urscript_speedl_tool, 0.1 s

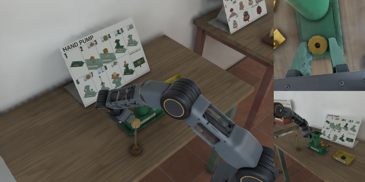R -39 936 834, 41 84 35, 66 0 -75, 33. Camera 1009, 0 69 73, 100 0 0

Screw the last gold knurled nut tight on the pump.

speedl(in_tool([0.011, 0.026, 0.008, 0.03, -0.02, 0.02]), a=5)
rq_move(165)
